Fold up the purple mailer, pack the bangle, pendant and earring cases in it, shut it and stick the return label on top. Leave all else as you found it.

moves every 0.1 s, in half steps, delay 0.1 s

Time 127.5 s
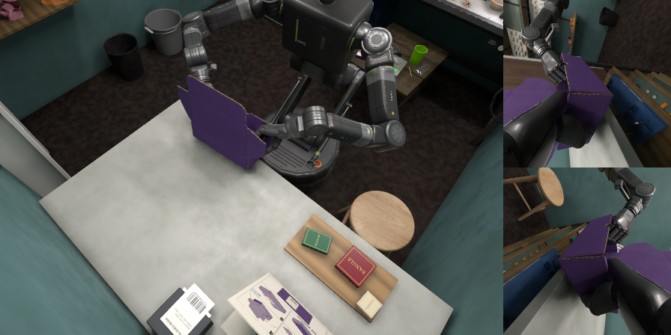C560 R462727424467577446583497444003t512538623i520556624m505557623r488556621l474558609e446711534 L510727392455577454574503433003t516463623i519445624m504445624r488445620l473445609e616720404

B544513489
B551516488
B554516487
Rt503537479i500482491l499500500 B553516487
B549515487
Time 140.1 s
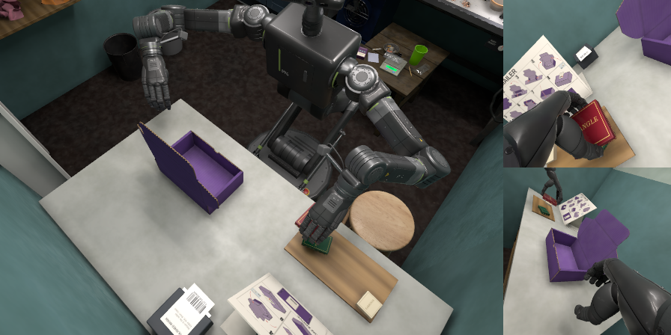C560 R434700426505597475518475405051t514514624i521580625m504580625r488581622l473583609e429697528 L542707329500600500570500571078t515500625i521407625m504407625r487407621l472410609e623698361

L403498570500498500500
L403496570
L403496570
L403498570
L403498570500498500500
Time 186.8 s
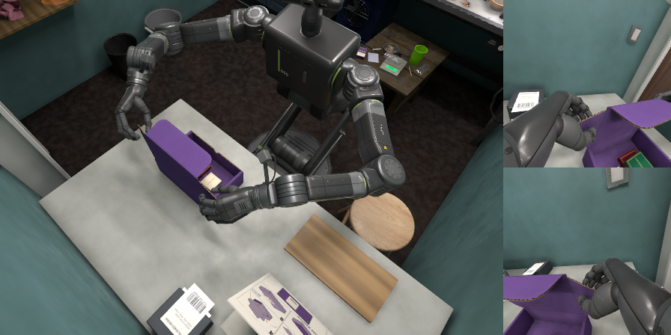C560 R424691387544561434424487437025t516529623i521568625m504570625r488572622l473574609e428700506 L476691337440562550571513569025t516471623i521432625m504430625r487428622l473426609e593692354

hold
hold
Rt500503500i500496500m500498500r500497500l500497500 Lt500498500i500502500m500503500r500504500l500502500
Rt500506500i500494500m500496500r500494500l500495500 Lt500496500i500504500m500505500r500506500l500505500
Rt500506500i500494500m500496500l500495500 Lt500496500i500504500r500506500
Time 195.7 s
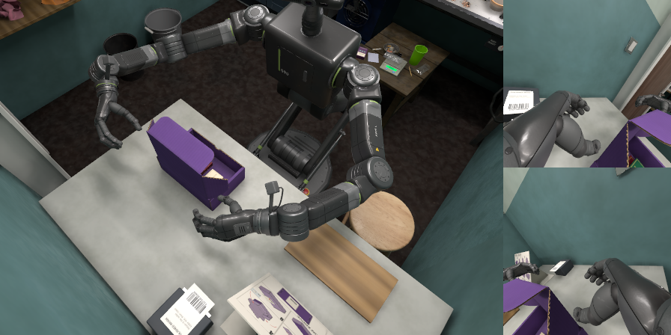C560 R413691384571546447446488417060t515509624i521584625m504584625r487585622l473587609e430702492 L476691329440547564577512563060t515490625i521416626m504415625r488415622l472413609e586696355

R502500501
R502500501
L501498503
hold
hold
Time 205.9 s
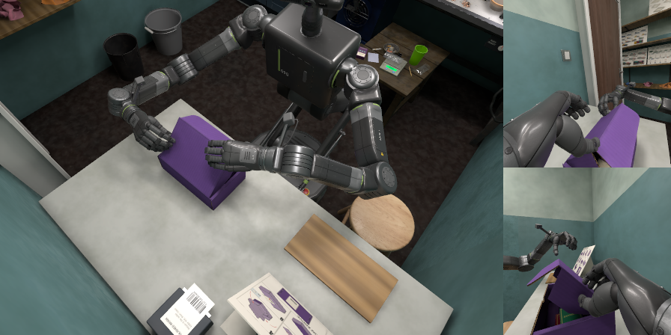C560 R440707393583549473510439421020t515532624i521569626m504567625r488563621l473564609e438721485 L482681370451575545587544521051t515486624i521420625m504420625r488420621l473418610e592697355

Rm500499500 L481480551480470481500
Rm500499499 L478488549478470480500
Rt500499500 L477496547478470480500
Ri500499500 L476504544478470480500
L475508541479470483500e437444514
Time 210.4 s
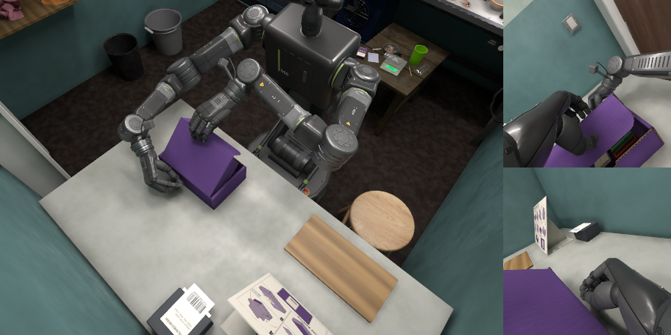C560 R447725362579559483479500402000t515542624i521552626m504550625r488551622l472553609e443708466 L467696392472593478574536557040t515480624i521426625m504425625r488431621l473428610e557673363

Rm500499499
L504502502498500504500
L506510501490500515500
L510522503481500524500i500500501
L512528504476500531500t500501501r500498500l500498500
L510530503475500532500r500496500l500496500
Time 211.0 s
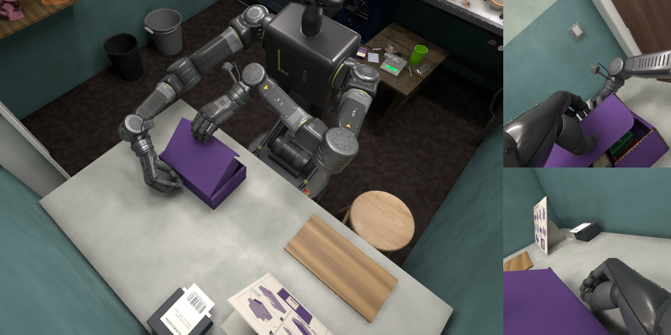C560 R447725363579559483479500402000t515542624i521552626m504549625r488551622l472553609e443708466 L468698392462588471570548553040t516480624i521425625m504425625r488431621l473428610e558675363

L508530502474500534500r500494500l500495500e505534494
L507530504474500534500m500502501r500498500l500499500e499534497
L511532505474500534500t500493499i500504499m500501500r500504500l500504500e496538498
Rt501503499 L512536508476500531500t500491499i500505499e493544501
L516538512480500528500i500506499m500501499r500504500l500504500e489544504
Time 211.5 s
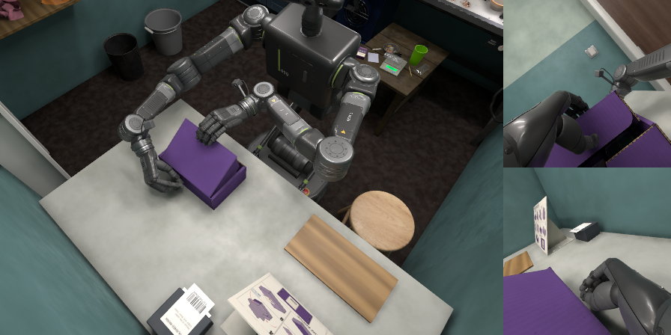C560 R447725363579559483479500402000t515542624i521552626m504549625r488551622l472553609e443708465 L469705392439564453551577539038t516478624i521425625m504426625r488429622l473428610e558685361

L517536515484500523500m500502499r500501500e488540505
L513524513490500515500i499507499m500502500r500502500l500502500
hold
Lt500495499m500502500r500503499
Li500506499l500501500
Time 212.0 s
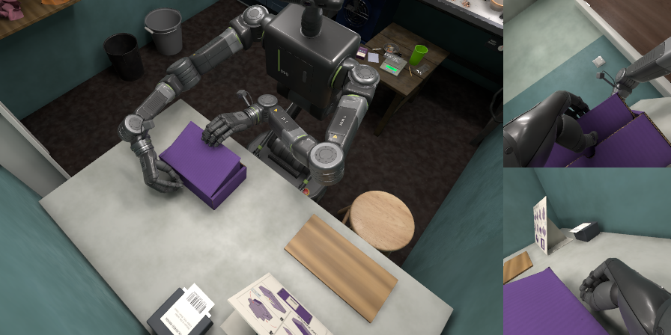C560 R447725362579559483479500402000t515542624i521552626m504549625r488551622l472553609e443708466 L471710394433553448542585532033t516475624i521428625m504428625r488430622l473430610e556691362

hold
Ll500501500
Lr500501500
L502500501m500501500
hold
Ll500501500
Lt500495499m500501500r500502500
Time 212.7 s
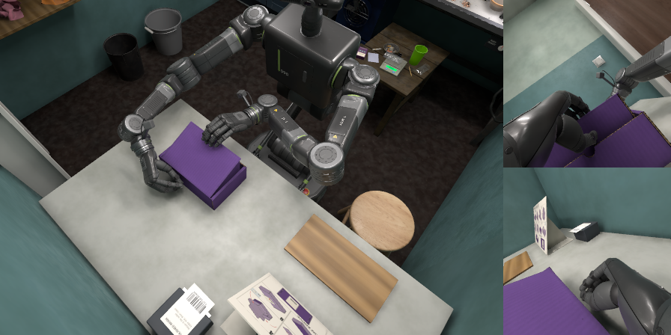C560 R447725362579559483479500402000t515542624i521552626m504549625r488551622l472553609e443708466 L471710394433553448542585532031t516474624i521429625m504429625r488432622l472432610e556691362

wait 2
L502500501503502495500t500498500i500502500r500501500
L505500503509502487500t500501500i500499500m500499500r500499500
L507498504514500480500l500499500
L509498504518500478500t500499500i500501500m500501500r500500499l500499500
L509502504519500476500t499500500i500501500m500500499r500500499e508484497
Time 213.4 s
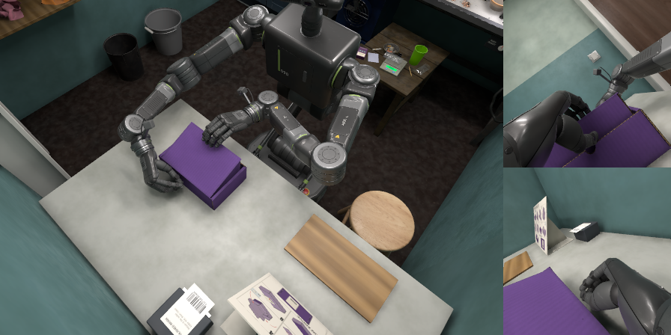C560 R447725363579559483479500402000t515542624i521552626m504549625r488551622l472553609e443708465 L472711395439565453551576539034t516476624i521427626m504428625r487430622l472432610e557689362

L511508505520500474500m500500499l500499500e505484498
L510514507520500472500t499507500i500495500m500494500r500492500l500493500
L510524507520500472500t499511500i500491499m500489500r500489501l500486500
L506530505520500474500i500491499m500489500
L504536504519500476500i500493499m500492500
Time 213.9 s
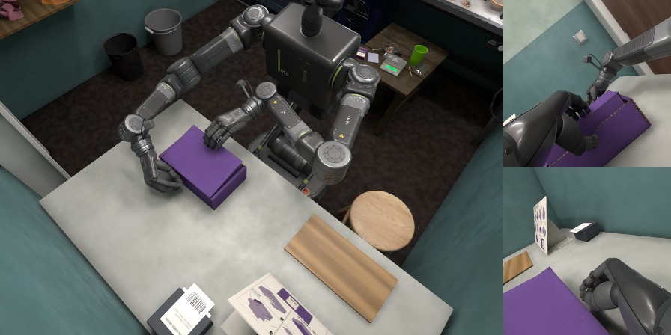C560 R447725363579559483479500402000t515542624i521552626m504549625r488551622l472553609e443708465 L474716397456583466566555550052t515485624i521418625m504417625r487421622l472419610e558688361

L502528501513500482500m500498500
L502514501
Li500503501m500502501
Li500505501m500503501
Lm500504501
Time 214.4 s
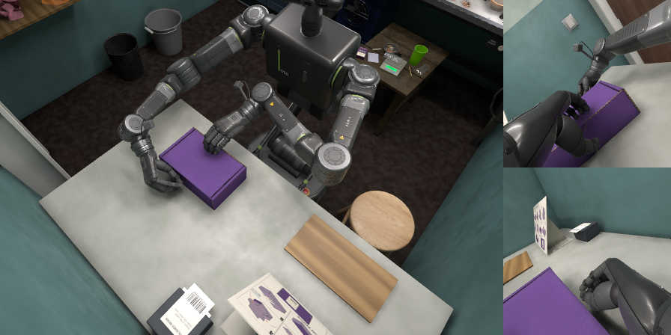C560 R447725362579559483479500402000t515542624i521552626m504549625r488551622l472553609e443708465 L475720397463588471570547553056t515487624i521417625m504415625r487420622l472417610e558689361

R496490503 L502490501m500504500
R472460511 L502456501i500502500m500504500e500470500
R452430521499500502500 L502420496t500499500i500502500m500503500e505450498
R443416534499498506500 L503408472498498504500t500497500m500501500e527446491
R454424544498494513500m501500500 L505424445496496504500t501492500i500504500m500502500r500501500l500502500
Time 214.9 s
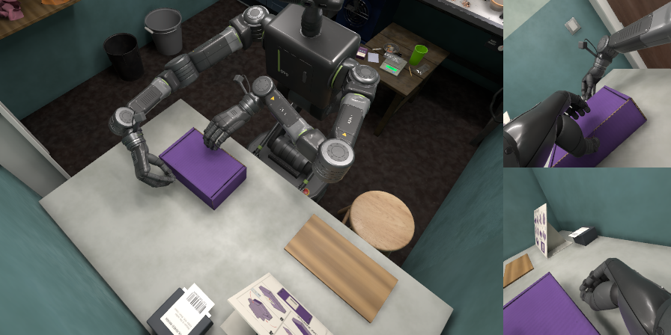C560 R440717365579559483479500402000t515542624i521552626m504549625r488551622l472553609e442704465 L475711396463588471570547553052t515486624i521420625m504419626r487420622l472417610e559684361

R469442549498492517500t500501500i500499500m500502501r500502500l500502500 L509450413494496508500t500497500i500502500
R484460550498490521500t500498501i500502500m500505501r500504500l500504500 L510472398491496509500t500493499i500505499m500504499r500503500l500502500
R492468552500488522500t500492501i500508500m500510501r500509500l501506500 L511484387490494511500t499500500i500501500m500501500r500502500
R497470552499488524500t500497500i500503499m500504500r500503500l500503500 L511490387490494511500t500502500m500503500r500503500l500501500e575512484
R498474553497488523500t500493500i500507500m500507500r500506500l500507500 L511494387490494511500l500502500
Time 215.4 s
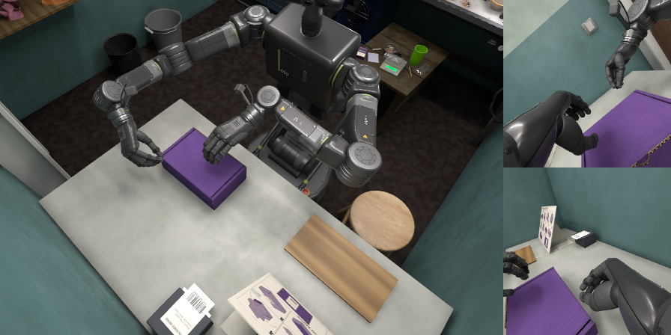C560 R433705377569571488487496401004t515537625i521556626m504557626r488557621l473558609e437696471 L476701373458584464565555553042t515480624i521424625m504422625r487422622l472420610e574681356

R498476553497488523500t500498500i500502500m500502500r500502500l499503500 L510496389491496509500t500501500i500501500m500503500r500502500
R497478552498488521500t500493500i500507500m500507500r500507500l500507500 L510500389493494510500t500497500i500502500m500500499l500502500
R497482552498488521500t500498500i500502500m500502500r500502500l500502500 L509502386492494512500t501491499i500505499m500501499r500502500l500503500
R497486552498488521500t500493500i500507500m500506500r500506500l500506500e484488541 L508510388490494511500t500499500i500501500m500501500e544520497
R497492552500488522500t500498500i500502500m500502500r500502500l500502500 L510514389490494511500t500495499i500503499m500503500r500502500l500502500e536518500
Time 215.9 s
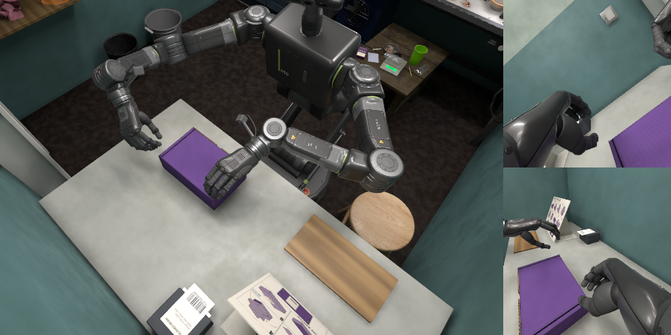C560 R431701390554584493499492400017t515531624i521563625m504563626r488563621l473565609e431694484 L479702342453577456557564551036t516477624i521427625m504425625r488425622l472424610e592687354

R497494552500488522500t500494500i500506500m500506500r500506500l500506500 L511520392490494511500t499502501i500500501m500501501
R497500552498488521500t501498500i500502500m500502500r500502500l500502500 L511524392490494511500t500499500i500501500r500502500l500502500
R497504552498488521500t501494500i500505500m500505500r500506500l500505500 L509528391491496509500t500493499i500504500m500501500r500502500
R497504552498490521500t500498500i500502500m500502500r500502500l500502500 L509530393491494509500t500500501i500501500m500501500r500503500l500503500
R498502550498490521500t500495500i500505500m500505500r500505500l500505500 L509530393492494512500t500496500i500503500m500502500e495530502
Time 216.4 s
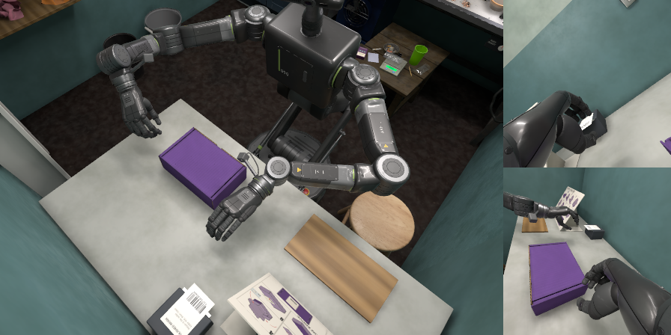C560 R429702403537593496510492401030t515524624i521569625m504569626r488570622l473572609e428693495 L481708315450569448549572549030t515473624i521430625m504427625r488428622l472426610e597693355

R498504550498488521500t500498500i500502500m500502500r500502500l500502500 L509530395490494511500t500502501i500501500m500503500r500502500e490530502
R498504550498488521500t500495500i500505500m500505500r500505500l500505500 L510528394490496511500t500498500i500502500m500501500l501501500
R498504548499490520500t500496500 L508526403491496509500t500492498i500504499m500502499
R500502531498494513500 L506516438495496506500t500501500i500500501m500502500
Li500499500
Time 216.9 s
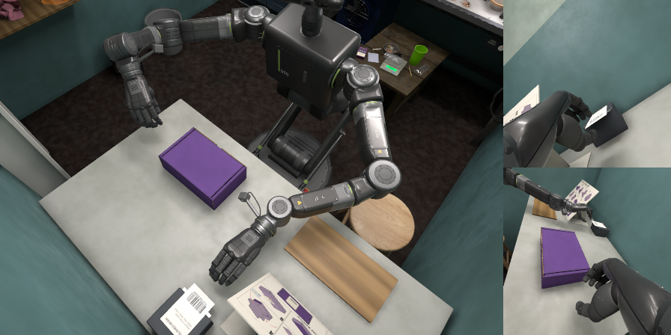C560 R428703414522598497519493402040t515519624i522575625m504575626r488575622l473577609e427694505 L483715291447562442542578545023t515470623i521433625m504430625r488430622l473428610e593701355

R501498503
hold
hold
hold
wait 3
L482506482
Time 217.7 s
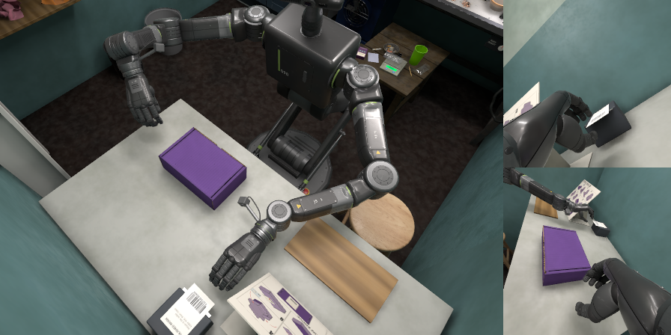C560 R428703414522598497519492402041t515519624i522575625m504575626r488576622l473577609e427694505 L483715291447562441542579545029t515475624i521431625m504431625r488430622l473428610e593701355

L465512463
L455514455
L460508458
L466502465e437500509
L473498469
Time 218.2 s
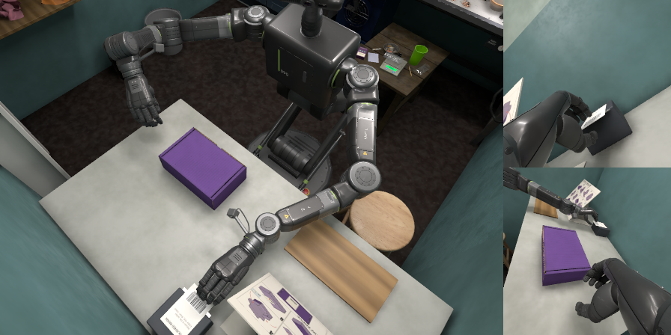C560 R428704414522598497519492402041t515519624i522575625m504575626r488576622l473577609e427694505 L473718281447562442542579546029t515475624i521431625m504431625r488430622l473428610e579703357

L484496483
L495496493
hold
hold
hold
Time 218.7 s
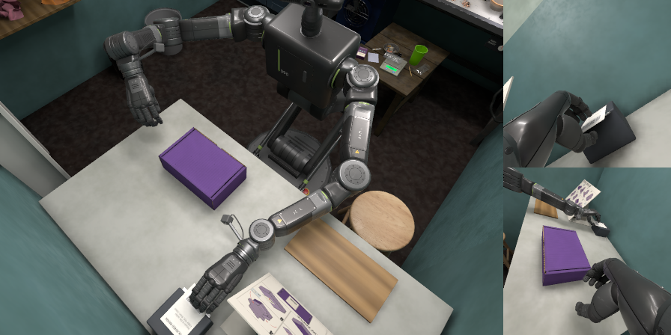C560 R428703414522598497519492402041t515519624i522575625m504575626r488576622l473577609e427694505 L471718278447562441542579545029t515475624i521431625m504431625r488430622l473428610e575703357

Lt500496500i500504500m500505500r500506500l500504500
hold
Lt500496500i500504500m500505500r500506500l500504500
Lt500496500i500504500m500505500r500506500l500505500
Li500504500m500505500r500506500l500505500
Lt500496500i500504500m500505500r500506500l500506500
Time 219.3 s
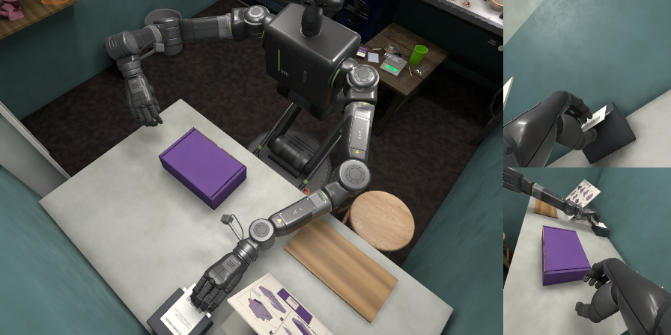C560 R428703414522598497519492402041t515519624i522575625m504575626r488576622l473577609e427694505 L471718278447562441542579545016t515469624i521438625m504439625r488440622l473436610e575703357

Lt500496500i500504500m500505500r500506500l500506500
Lt500496500i500504500m500505500r500506500l500506500
Lt500496500i500504500m500505500r500506500l500506500
Lt500496500i500504500m500505500l500506499
Lt500495500i500505500m500500499r500502499
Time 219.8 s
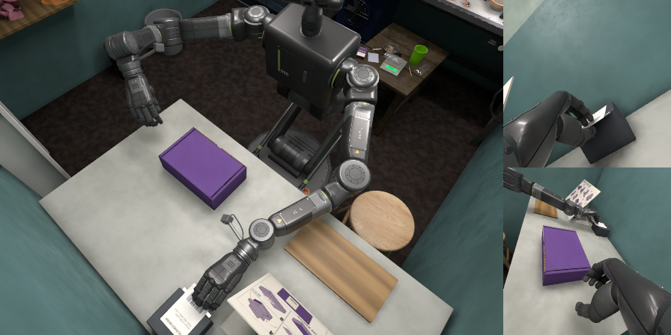C560 R428703414522598497519492402041t515519624i522575625m504575626r488576622l473577609e427694505 L471718278447561441542579545006t515465625i521444625m504445626r487448623l472445609e575703357

Lt500499500i500505500m500500499r500501499
Lt500498499m500502499r500502499l500501500
Lt501491497i499503498m500505499l500503500
Lt501483494i499506497m500506498
Lt502478492i499509496m500507497r501503499
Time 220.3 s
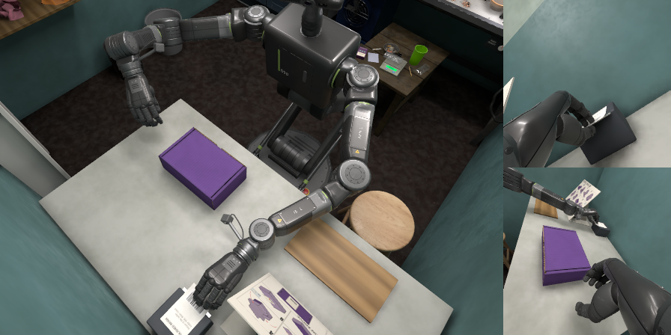C560 R428703414522598497519492402041t515519624i522575625m504575626r488576622l473577609e427694505 L471717278447561441541579545000t515461624i521446625m504446626r487448622l472449609e575703357

Lt502483493i499510495m500508496r501505498
Lt502484494
L502504501i500510496
Lt502485494m501508496
hold
L504502502
L509486509
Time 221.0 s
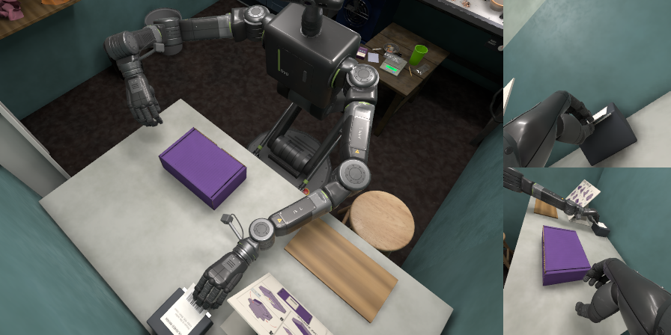C560 R428704414522598497519492402041t515519624i522575625m504575626r488576622l473577609e427694505 L471717278447561441541579545000t515459623i521447625m503446626r487448622l472450609e575703357

L516468517
L522452524
L529444528
L531432533
L535424537e549444491
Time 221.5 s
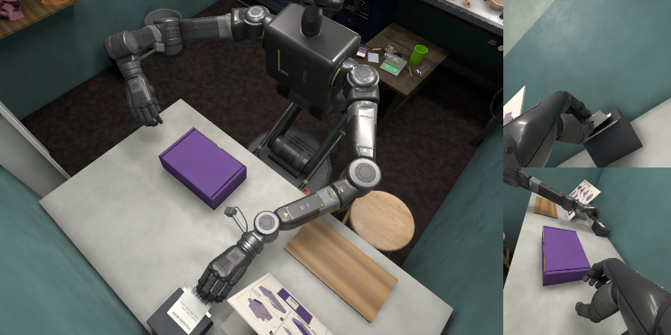C560 R428703414522598497519492402041t515519624i522575625m504575626r488576622l473577609e427694505 L475708283447561441541579545000t515458623i521447625m504448625r488453620l472450609e584696355

L540414545e559438493
L540416545e553444497
L529444532t501487495i499510496m501506497
hold
hold
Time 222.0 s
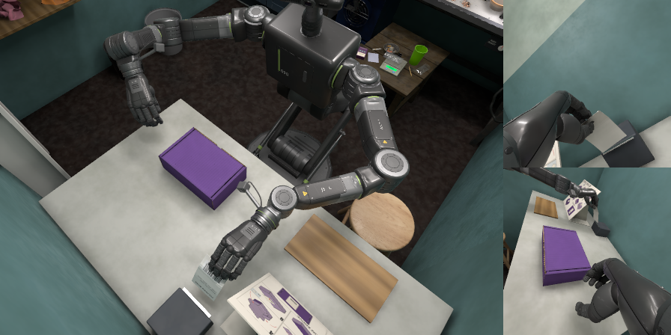C560 R428703414522598497519492402041t515519624i522575625m504575626r488576622l473577609e427694505 L483691292447561441541579545000t515458623i522447625m504448625r488453620l472450609e594685354

hold
hold
L492494547499500502500
L482492591
L472492620496500503500e491504500
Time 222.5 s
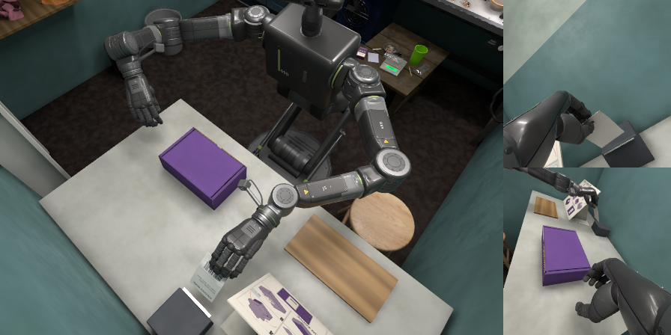C560 R428703414522598497519492402041t515519624i522575625m504575626r488576622l473577609e427694505 L482692296447561441541579545000t516458623i522447625m504448625r488453620l472450609e595686354

L472494620496498503500e480502499
L472496620496498503500e469502500
L472496620e464502500
L473494618496500503500e454500502
L472496620496500503500e445502504
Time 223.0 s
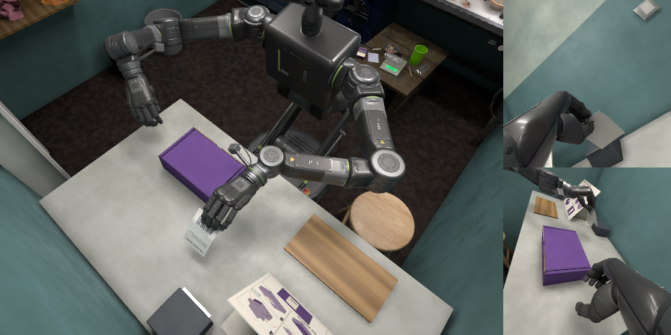C560 R428703414522598497519492402041t515519624i522575625m504575626r488576622l473577609e427694505 L475690325446559439539581544000t516458623i522447625m504448625r488453620l472450609e588686354

L473494618e437502507
L473494618499498502500e430500510
L475494619498498504500t500487495i498511495m501507497e421500515
L474494621e414498520
L473496618496500503500e412500525
